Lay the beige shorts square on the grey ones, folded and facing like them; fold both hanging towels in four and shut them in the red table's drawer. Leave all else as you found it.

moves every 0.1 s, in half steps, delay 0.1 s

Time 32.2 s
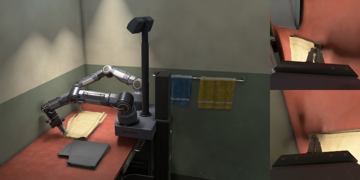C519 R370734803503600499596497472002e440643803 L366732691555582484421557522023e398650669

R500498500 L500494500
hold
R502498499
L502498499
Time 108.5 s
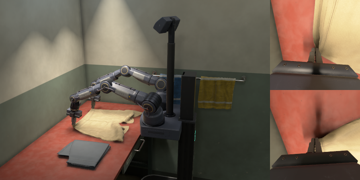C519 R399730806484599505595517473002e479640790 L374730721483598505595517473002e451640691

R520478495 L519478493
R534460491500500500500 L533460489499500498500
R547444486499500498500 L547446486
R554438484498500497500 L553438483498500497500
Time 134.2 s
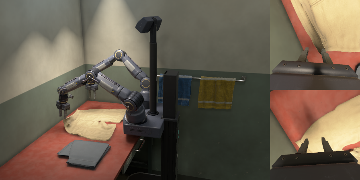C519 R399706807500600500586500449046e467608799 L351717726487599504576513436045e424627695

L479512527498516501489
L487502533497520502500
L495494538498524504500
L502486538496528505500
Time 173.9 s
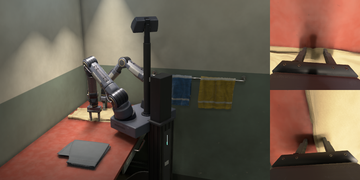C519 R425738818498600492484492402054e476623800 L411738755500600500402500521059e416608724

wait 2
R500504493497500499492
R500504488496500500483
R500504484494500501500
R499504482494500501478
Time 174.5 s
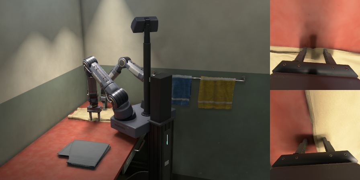C519 R425738817498600490484490402041e476623800 L411738756500600500402500521059e416608724

R500502484494500501500
R499502487494500501496
R500502488
R500502488496500500496
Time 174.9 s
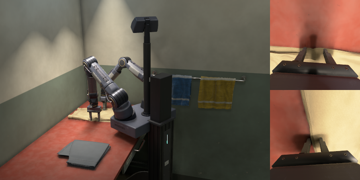C519 R425738815498599488484487402030e476623801 L411738756500600500402500521059e416608724

R500502488494500501500
R500502493494498501496
R500502493494498501500
R500502493496500500500
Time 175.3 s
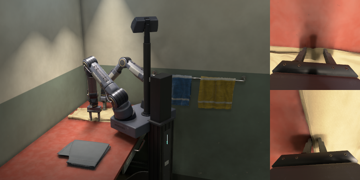C519 R425738814497599484485484402022e477624802 L411738755500600500402500521059e416608724

hold
hold
R500504493498500501497 L501502497500500500494
R500502493497500499504 L501504497500500500490
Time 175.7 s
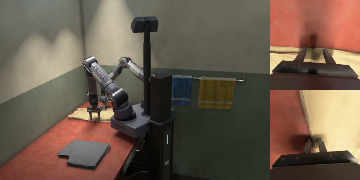C519 R425738814497599484485483403020e477624802 L411738755500600500402500521059e416608724

R500502493497500499500 L502504499500500500490
R501502495498500501507 L502502499500500500490
R500502493 L501502497500500500490
R501502495498500501507 L501502497500500500490
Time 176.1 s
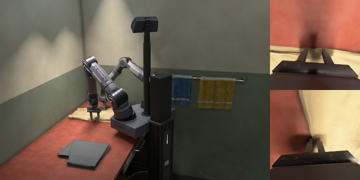C519 R424738813497598482485482403014e477624803 L411738756500600501402500521042e415608724

L501504497498500501490
R502500496498500501507 L502504496498500501490
R501500495 L503502498500500500492
R501502495500500500506 L502502496499500498490
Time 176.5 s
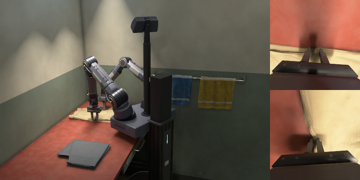C519 R424738813497598481485481403010e477624803 L411738756500600501402500521026e416607724

R501502495499500498500
R501502497499500498506 L501504497500500500490
R501502497498500501500
R501502495498500501505 L502504496498500501494
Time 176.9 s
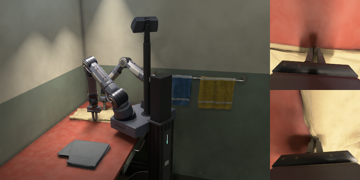C519 R424738812497598480485480403006e477625803 L411738756500600501402500521014e415608723

hold
R502502496500500500490
R501502495
hold
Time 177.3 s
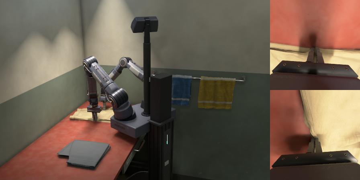C519 R424738812497598480485480403003e477624803 L411738756500600500402500520008e416607724

hold
hold
R502496499 L502498496
R502488499502500499500 L502490496
R502478499504500500500 L502480496
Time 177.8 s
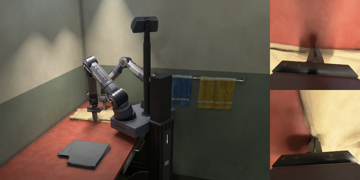C519 R424737812497598480485480403003e478624803 L411737756500600500402500520007e416607723

R502472499506500499500 L502472496
R502468499506500499500 L502468499
R503468501506500499500 L502468499
R504474502506500499500 L502472499
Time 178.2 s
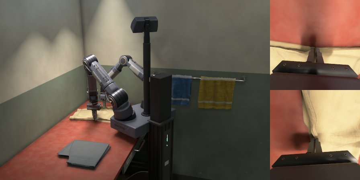C519 R424731812498599484485484402002e479619800 L411731755500600500402500521007e417603719

R501480502504500500500 L502480499
R500488500 L502490499
R502496499
L502498499
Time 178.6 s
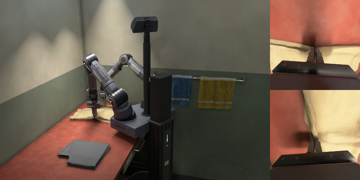C519 R424728812498599486485486402002e479617798 L411728755500600500402500521007e418601717

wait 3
R500506493503500501500 L502506499
R499514487 L502512499
R497524476504500500500 L501520497
R498528473 L502526499
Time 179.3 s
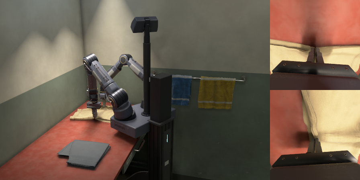C519 R424730810498599487485487402002e477618797 L411730755500600500402500521007e417603719

R497526476504500500500 L502524499
R499518482 L502516499
R501508490 L502508499
hold
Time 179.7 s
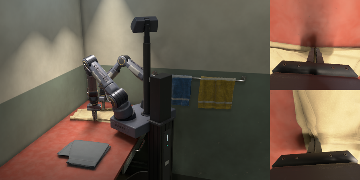C519 R423735806498599490485490402002e475619794 L411735755500600500402500521007e416605722

hold
hold
R502502503500500500510
R502504508500500500517
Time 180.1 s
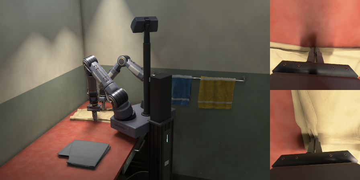C519 R423735806498599490485490402002e475619794 L411735755500600500402500521007e416606722

R504504511
R504504511500500500527
R503504510
R503502510500500500517
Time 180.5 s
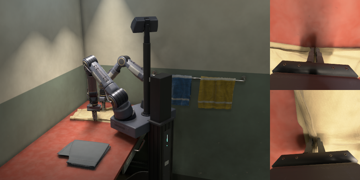C519 R423736808498599490485490402029e475620796 L411735755500600500402500521007e416605722

R503500510
R503500510
hold
hold
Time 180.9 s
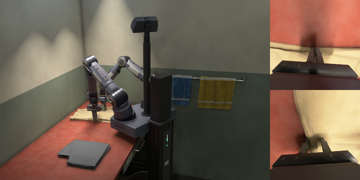C519 R424737810499599490485490402039e475621797 L411735755500600500402500521007e416605722

hold
R503502501
R503506501
R502508499
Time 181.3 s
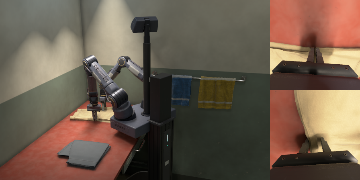C519 R424737810499599490485490402039e475621797 L411735755500600500402500521007e416605722

R502506499
R502504499
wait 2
R501502497498500501495
R501502497498500501490
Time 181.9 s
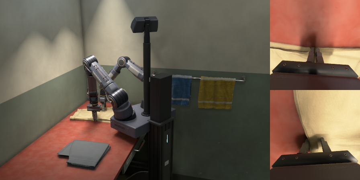C519 R424738810499599490485490402039e475622797 L411735755500600500402500521007e416606722

R501502495
R500502493498500501490
R500502493497500499490
R501502495497500499490
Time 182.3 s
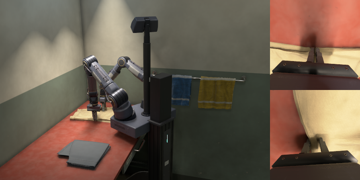C519 R424738809498599489485489402030e475622797 L411735755500600500402500521007e416606722

R501502495498500501490
R500502493498500501490
R500502493498500501497
R502502492496500500492
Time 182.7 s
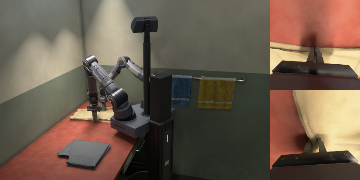C519 R423738809498599488485488402020e475622797 L411735755500600500402500521007e416605722

R502502492
R500502493498500501490
R502502492498500501500
R502502492498500501494
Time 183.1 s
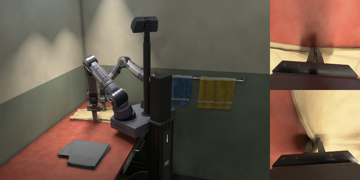C519 R423738808498599487485487402011e475622798 L411735755500600500402500521007e416605722

R500502493497500499500
R499504491
hold
R502504492498500501500
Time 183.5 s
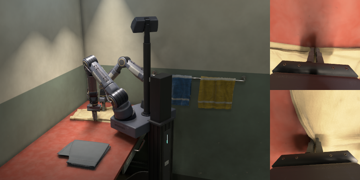C519 R423738807498599485485485402006e475622798 L411735755500600500402500521007e416606722

hold
R501506495498500501490
hold
hold
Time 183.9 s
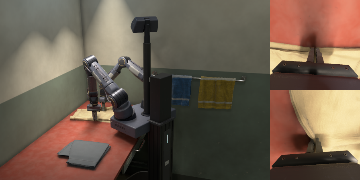C519 R423738807497599484485484402006e475622799 L411735755500600500402500521007e416606722

hold
hold
hold
hold
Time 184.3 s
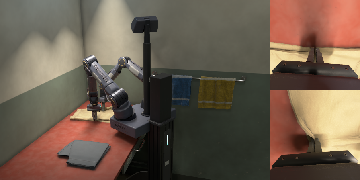C519 R423738806498599484485484402002e475622799 L411735755500600500402500521007e416606722

hold
R502502499 L500498500
R502496499 L500494500
R501490502502500499500 L502488499
R501478502 L503482498
R501468502503500501500 L502478499
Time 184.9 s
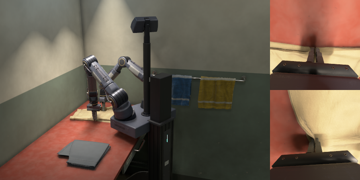C519 R423737806498599484485484402002e476621798 L411734755500600500402500521007e417604720

R504462502e505476485 L502476499
R504464502e506478487 L503476498
R503472501502500499500e505486492 L502480499
R501478502 L502486499
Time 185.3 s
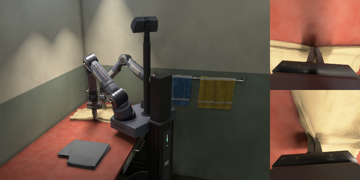C519 R423729807498599485485485402002e478616795 L411729755500600500402500521007e418601717

hold
hold
L502498499
hold
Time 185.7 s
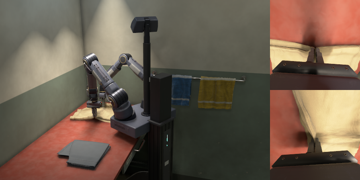C519 R423728807498599486485486402002e478615795 L411728755500600500402500521007e418601717

L502500499
R504502502503500501500 L502506499
R503504505504500500500 L502514499
R502508508507500500500 L502522499
R502512511509500499500 L502528499
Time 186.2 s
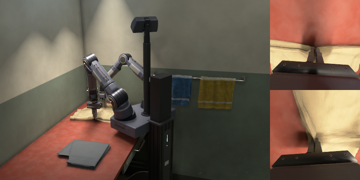C519 R424729808498599489485488402002e477615794 L411731755500600500402500521007e417603719

R503512510509500499500 L502526499
R504508507506500499500 L502518499
L502508499
R502500503
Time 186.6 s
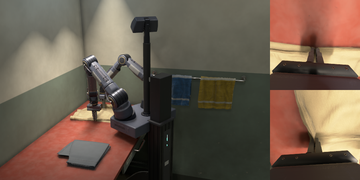C519 R424731809499600492485492401002e476616793 L411735756500600500402500521007e416605722

hold
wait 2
R502496503503500501511
R503496505503500501524
R502494508
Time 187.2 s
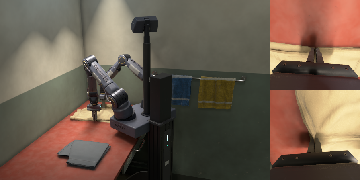C519 R424731810499600493485493401004e476616793 L411735756500600500402500521007e416605722

R503494510500502500536
R503494505
R503496505
hold
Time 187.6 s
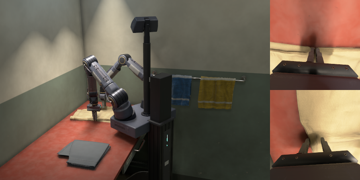C519 R424730812499600493484493402040e477616794 L411735755500600500402500521007e416605722

hold
hold
R502498499500498500500
R501492502500492500500
R503486505503486501504
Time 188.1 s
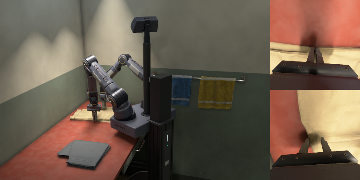C519 R424730812499600493485493401040e477616794 L411735755500600500402500521007e416605722

R503478510504478500500
R504474511504472500507
R503474512505468501500
R504478514505468501503
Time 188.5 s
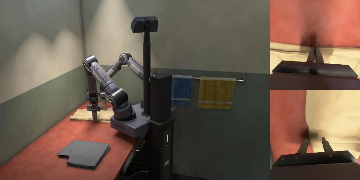C519 R424725814500600496502496400047e479613795 L411735755500600500402500521007e416605722

R504484514507466500500
R503490512504468500500
R503496512503468501500
R504500514503468501500
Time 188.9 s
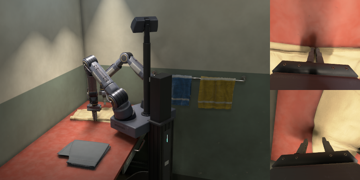C519 R425723817500600500527500404050e481613796 L411735755500600500402500521007e416605722

R505502513500468500500
R505502513500468500503
R505504516500468500500
R503504512500468500500
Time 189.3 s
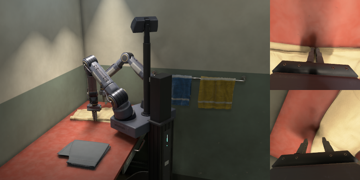C519 R425723820500600500549500413050e482614800 L411735756500600500402500521007e416605722

R505506513500468500500
R504508511500468500500
R505508513500466500500
R503508510500468500500
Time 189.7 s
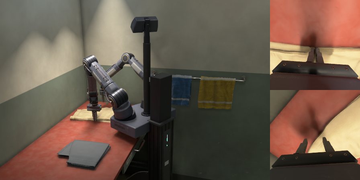C519 R426725823500600500568500427053e483616804 L411735756500600500402500521007e416605722

R503510510500468500500
R504510507500468500500
R504512507501466502500
R503514505501468502500
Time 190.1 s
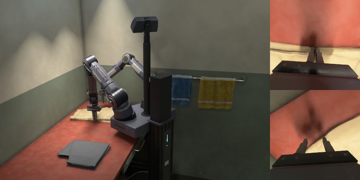C519 R427727826500600500584500446053e484619807 L411735756500600500402500521007e416605722

R502518503500468500500
R502524503500468500500
R504528502500468500500
R503530501500468500500
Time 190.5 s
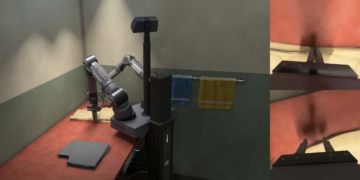C519 R427732826500600500594500467053e484623810 L411735756500600500402500521007e416605722

R501524502500474500500
R502518499500482500500
R503508501501490502500
hold
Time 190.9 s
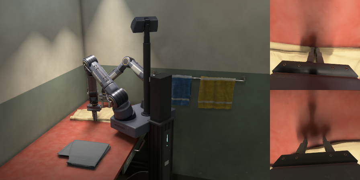C519 R427737827500600500599500484053e484626811 L411735756500600500402500521007e416605722

R502498499
hold
hold
R500500493497500499500
R500500488496500500500
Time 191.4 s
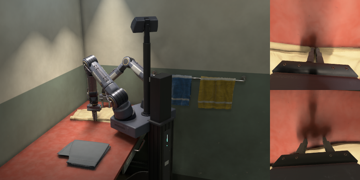C519 R427737826500600500599500485053e484626811 L411735756500600500402500521007e416605722

R499500482492498502500
R497500476490498503500
R496500474492498502500
R498500473494498501500
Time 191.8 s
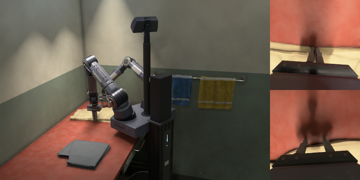C519 R426738822498600494599501486053e484627813 L411735756500600500402500521007e416605722

R498500473495498503500
R498500473495498503500
R496498474
R497498476496500500500
